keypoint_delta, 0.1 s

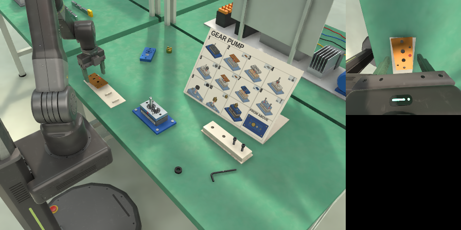R -344 835 1113, 0 100 0, 70 0 71, 76. Base. Camera 879, 1 70 72, 100 -1 0

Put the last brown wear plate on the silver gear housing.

R500503500 B500500500
